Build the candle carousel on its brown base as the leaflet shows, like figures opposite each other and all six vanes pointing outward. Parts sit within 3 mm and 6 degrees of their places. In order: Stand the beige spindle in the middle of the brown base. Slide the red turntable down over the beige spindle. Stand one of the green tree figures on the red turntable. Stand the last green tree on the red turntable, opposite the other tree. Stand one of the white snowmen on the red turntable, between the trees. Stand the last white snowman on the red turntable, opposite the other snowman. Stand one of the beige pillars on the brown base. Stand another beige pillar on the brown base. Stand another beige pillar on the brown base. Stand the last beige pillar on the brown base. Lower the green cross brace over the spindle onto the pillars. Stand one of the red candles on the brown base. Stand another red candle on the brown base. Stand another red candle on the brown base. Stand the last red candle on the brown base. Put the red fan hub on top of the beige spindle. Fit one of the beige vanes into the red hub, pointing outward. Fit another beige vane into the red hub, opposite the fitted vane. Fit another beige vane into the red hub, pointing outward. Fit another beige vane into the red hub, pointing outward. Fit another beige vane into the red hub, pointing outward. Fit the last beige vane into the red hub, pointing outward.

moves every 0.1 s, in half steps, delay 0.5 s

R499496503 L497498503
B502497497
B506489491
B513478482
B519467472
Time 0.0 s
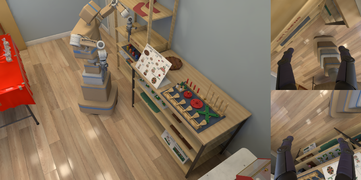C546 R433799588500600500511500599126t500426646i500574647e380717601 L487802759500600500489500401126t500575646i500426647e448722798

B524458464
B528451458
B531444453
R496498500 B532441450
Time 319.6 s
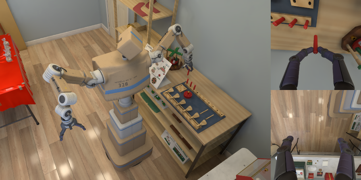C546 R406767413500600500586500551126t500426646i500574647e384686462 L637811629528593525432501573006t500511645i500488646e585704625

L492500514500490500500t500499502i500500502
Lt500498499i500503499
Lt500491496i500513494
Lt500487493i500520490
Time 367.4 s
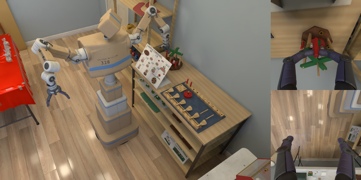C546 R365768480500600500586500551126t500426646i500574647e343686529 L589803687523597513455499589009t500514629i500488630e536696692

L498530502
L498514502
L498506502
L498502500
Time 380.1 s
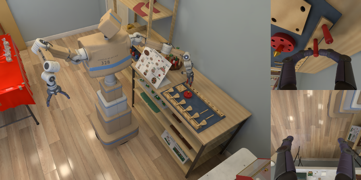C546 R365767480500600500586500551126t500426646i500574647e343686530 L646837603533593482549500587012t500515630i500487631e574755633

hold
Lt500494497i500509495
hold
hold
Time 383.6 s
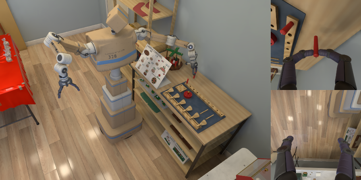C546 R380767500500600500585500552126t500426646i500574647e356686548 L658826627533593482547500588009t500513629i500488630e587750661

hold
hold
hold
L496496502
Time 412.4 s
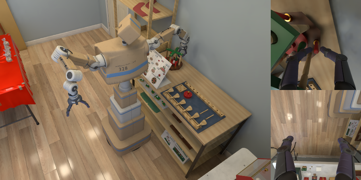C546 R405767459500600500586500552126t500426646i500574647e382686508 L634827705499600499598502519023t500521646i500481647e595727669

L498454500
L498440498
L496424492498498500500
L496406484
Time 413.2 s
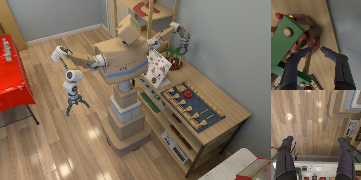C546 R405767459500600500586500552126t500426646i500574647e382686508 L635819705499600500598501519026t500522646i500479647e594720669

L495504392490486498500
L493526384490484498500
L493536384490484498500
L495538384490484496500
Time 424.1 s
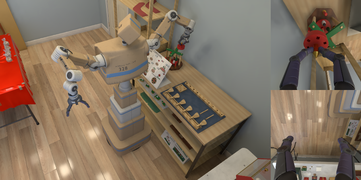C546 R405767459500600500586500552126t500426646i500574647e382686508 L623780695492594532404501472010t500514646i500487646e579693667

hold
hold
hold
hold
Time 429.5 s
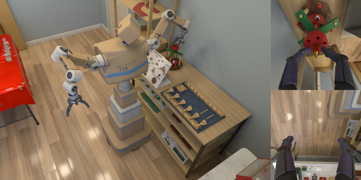C546 R405767459500600500586500552126t500426646i500574647e382686508 L612786700487594531409501460034t500526646i500476647e574695672

L500484498
L502474494
L502466490
L502462490
L502464490
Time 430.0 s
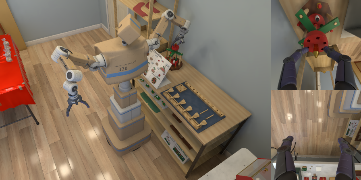C546 R405767459500600500586500552126t500426646i500574647e382686508 L612786699487594531409501460042t500530646i500471647e574695672

L502472492
L500482496
hold
hold
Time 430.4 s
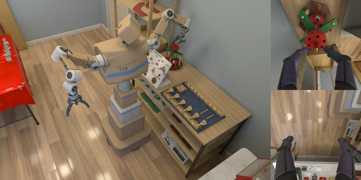C546 R405767459500600500586500552126t500426646i500574647e382686508 L613781698487594531408501460042t500530646i500471647e574692671

hold
hold
hold
B502500500
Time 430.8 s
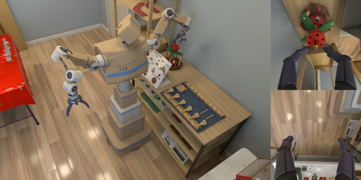C546 R405767459500600500586500552126t500426646i500574647e382686508 L614776696487594531408501460042t500530646i500471647e573690669

B506499500
B512497500
B519495500
B525494500
B531493500
B535492500
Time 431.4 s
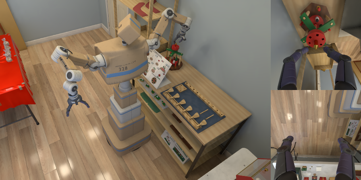C546 R405767459500600500586500552126t500426646i500574647e382686508 L614776696487594531409501460042t500530646i500471647e573690668

B539491500
B545490500
B549489500
B551489500
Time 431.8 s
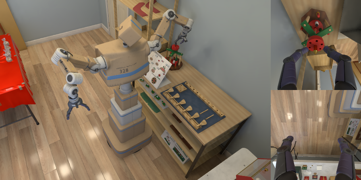C546 R407767451500600500586500552126t500426646i500574647e384686501 L616776688487594531409501460042t500530646i500471647e575690662

B554488500
B555488500
B557487500
B558487500
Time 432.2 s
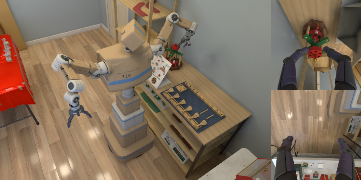C546 R413767435500600500586500552126t500426646i500574647e389686486 L622776672487594531409501460042t500530646i500471647e580690646

B557487500
B557487500
B553488500
L498498502 B551489500
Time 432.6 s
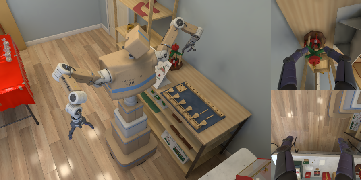C546 R420767413500600500586500552126t500426646i500574647e396686465 L629776650487594531409501460042t500530646i500471647e588690625

B549489500
B544490500
B540491500
B536492500
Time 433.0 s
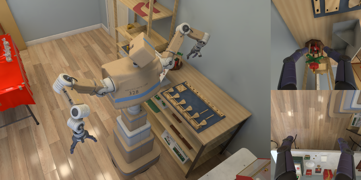C546 R428768390500600501586500552126t500426646i500574647e404686442 L637776627487594531409501460042t500530646i500471647e595690602

B530493500
B524495500
B519496500
B513497500
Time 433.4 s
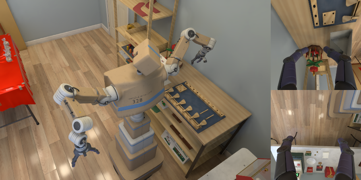C546 R434767371500600500586500552126t500426646i500574647e410686423 L643776608487594531409501460042t500530646i500471647e602690583

hold
hold
hold
L512498496498502500500e512494488
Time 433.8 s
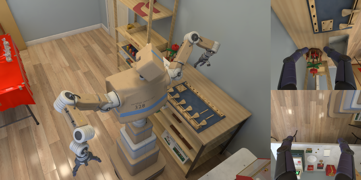C546 R438768360500600500586500552126t500426646i500574647e414686410 L647776597487594531409501460042t500530646i500471647e606690571

L528498482498506500500e524492476
L550500467496510498500e536498472
L567506453494516496500
L581512437490522496500
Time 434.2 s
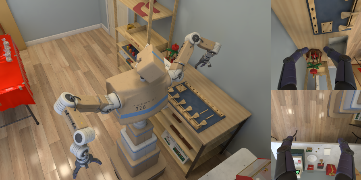C546 R438767358500600500586500552126t500426646i500574647e415686407 L647776595487594531409501460042t500530646i500471647e607690567

L581518423488528496500
L565524409484534496500
L545530397482540496500
L517538390480542496500
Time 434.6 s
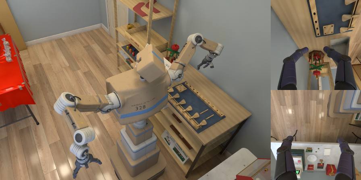C546 R439768358500600500586500552126t500426646i500574647e416686407 L655777591489595529407500464042t500530646i500471647e611689564

L493542386478544498500
L473546386478544500500
L459548388478544502500
L453552391480542504500e508522510
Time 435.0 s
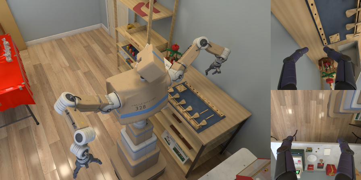C546 R439767358500600500586500552126t500426646i500574647e416686407 L670781574496597522401500484042t500530646i500471647e621693559

L451552393480542506500
L449556395480542508500
L451558399480540508500
L451562397482540510500
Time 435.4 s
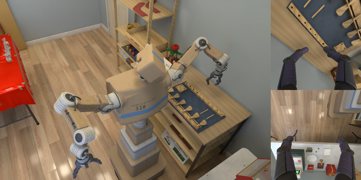C546 R439767358500600500586500552126t500426646i500574647e416686407 L669791550501600509401500515042t500530646i500471647e621696561

L453564399484540510500
L455568399484540512500
L459568400484538512500
L463568404486536512500
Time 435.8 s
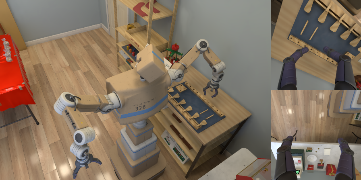C546 R439768358500600500586500552126t500426646i500574647e416686407 L659802528498600496410500544042t500530646i500471647e625702562

L467566410488534510500
L471558424490528510500
L479546440492522508500
L486530464496514504500
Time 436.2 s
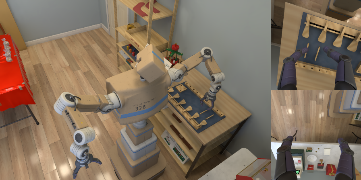C546 R439767358500600500586500552126t500426646i500574647e416686407 L650816506487598487426499567042t500530646i500471647e635716557

L492514484498508500500
L496504494
L498502498
L500500500500500500500
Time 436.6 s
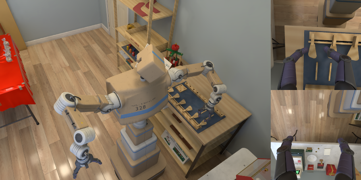C546 R439767358500600500586500552126t500426646i500574647e415686407 L643829489476596483442500582042t500530646i500471647e642740548

hold
hold
hold
hold
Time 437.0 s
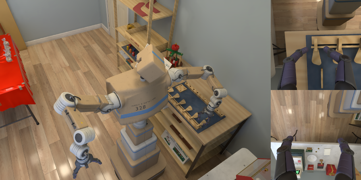C546 R438767358500600500586500552126t500426646i500574647e415686407 L642833485474595483447500585042t500530646i500471647e642749544

L496504502t500495500i500505500
L494510500500502500500
L492520498t500495500i500505500
L490528496500504500500t500495500i500505500
L490532496t500495500i500505500
L490530496t500495500i500505500
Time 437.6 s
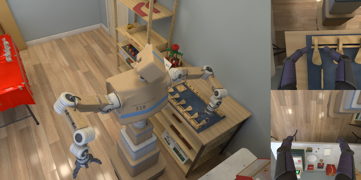C546 R439767358500600500586500552126t500426646i500574647e415686407 L642833485474595484447500585042t500530646i500471647e643749543

L492522498t500495500i500505500
L494512500t500495500i500505500
L498504502t500495500i500505500
L498500502t500495500i500505500
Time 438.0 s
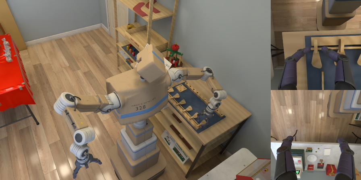C546 R439767358500600500586500552126t500426646i500574647e415686407 L641837484473595484449500586031t500524646i500476647e642752542

Lt500495500i500505500
Lt500495500i500505500
Lt500499500i500501500
Lt500491496i500515494
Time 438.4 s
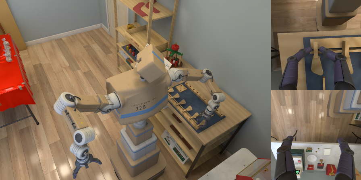C546 R439767358500600500586500552126t500426646i500574647e415686407 L639843484473595484449500586019t500517646i500482647e642755541

Lt500482491i500528485
Lt500476486i500536477
Li500534478
L498492502t500476486i500535478
